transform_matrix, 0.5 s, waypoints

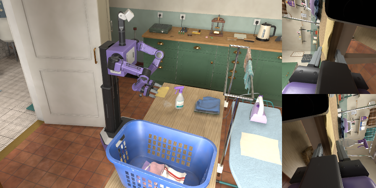R 393 -14 797, 97 0 -22, 22 0 97, 46. L 394 119 796, 97 1 -22, -22 0 -97, 46. Base. Camera 936 -1914 2032, -29 80 -53, 94 34 -1
right matrix: -0.002 0.223 0.975 0.393 1.000 0.000 0.002 -0.014 0.000 0.975 -0.223 0.797; gripper: 0.046
left matrix: 0.011 -0.224 0.975 0.394 -1.000 -0.001 0.011 0.119 -0.001 -0.975 -0.224 0.796; gripper: 0.046
base: 0.000 0.000 0.000

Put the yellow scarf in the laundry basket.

right matrix: -0.002 0.225 0.974 0.393 1.000 0.000 0.002 -0.011 0.000 0.974 -0.225 0.805; gripper: 0.015
left matrix: 0.010 -0.224 0.974 0.393 -1.000 -0.001 0.010 0.113 -0.001 -0.975 -0.224 0.804; gripper: 0.020
